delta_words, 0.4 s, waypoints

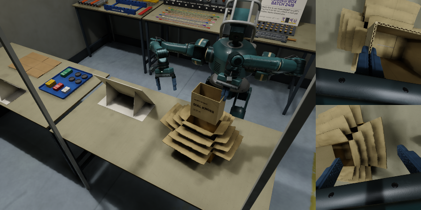R 19 843 1030, 12 88 -45, -77 37 51, 110. L 307 768 842, -16 96 -24, -81 1 59, 3. Base. Camera 1170, -3 69 72, 100 4 0

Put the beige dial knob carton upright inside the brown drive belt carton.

R right 0 L left 5 down 2 away 5 cw 2 close 3 B500500500
